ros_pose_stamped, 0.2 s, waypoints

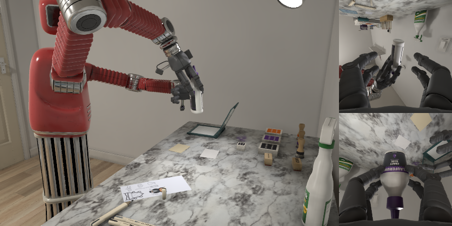R 496 -350 1038, 50 -8 -86, 17 99 0, 42, tips 19 -30 146, 18 28 146, -18 31 146, -18 -34 146. L 515 -257 988, -17 -99 0, 99 -17 0, 80, tips 18 48 146, 18 -48 147, -18 -48 147, -18 48 147. Camera 97 -1237 1207, 31 91 -26, 95 -32 -1
right_pose: {position: {x: 0.4959, y: -0.3499, z: 1.0382}, orientation: {x: 0.081, y: 0.962, z: -0.020, w: 0.259}}
right_gripper: {position: 0.0420}
right_thumb: {thumb_x: 0.0188, thumb_y: -0.0299, thumb_z: 0.1460}
right_index: {index_x: 0.0184, index_y: 0.0281, index_z: 0.1461}
right_middle: {middle_x: -0.0184, middle_y: 0.0313, middle_z: 0.1462}
right_ring: {ring_x: -0.0184, ring_y: -0.0342, ring_z: 0.1465}
left_pose: {position: {x: 0.5148, y: -0.2571, z: 0.9884}, orientation: {x: 0.542, y: 0.454, z: -0.541, w: 0.456}}
left_gripper: {position: 0.0797}
left_thumb: {thumb_x: 0.0184, thumb_y: 0.0478, thumb_z: 0.1463}
left_index: {index_x: 0.0184, index_y: -0.0479, index_z: 0.1468}
left_middle: {middle_x: -0.0184, middle_y: -0.0479, middle_z: 0.1468}
left_ring: {ring_x: -0.0184, ring_y: 0.0479, ring_z: 0.1468}

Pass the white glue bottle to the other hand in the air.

right_pose: {position: {x: 0.4955, y: -0.3498, z: 1.0390}, orientation: {x: 0.081, y: 0.962, z: -0.021, w: 0.260}}
right_gripper: {position: 0.0274}
right_thumb: {thumb_x: 0.0179, thumb_y: -0.0205, thumb_z: 0.1438}
right_index: {index_x: 0.0194, index_y: 0.0122, index_z: 0.1421}
right_middle: {middle_x: -0.0174, middle_y: 0.0114, middle_z: 0.1412}
right_ring: {ring_x: -0.0174, ring_y: -0.0128, ring_z: 0.1412}
left_pose: {position: {x: 0.5150, y: -0.2621, z: 0.9879}, orientation: {x: 0.542, y: 0.454, z: -0.541, w: 0.456}}
left_gripper: {position: 0.0708}
left_thumb: {thumb_x: 0.0184, thumb_y: 0.0418, thumb_z: 0.1463}
left_index: {index_x: 0.0184, index_y: -0.0429, index_z: 0.1468}
left_middle: {middle_x: -0.0184, middle_y: -0.0429, middle_z: 0.1468}
left_ring: {ring_x: -0.0184, ring_y: 0.0429, ring_z: 0.1468}
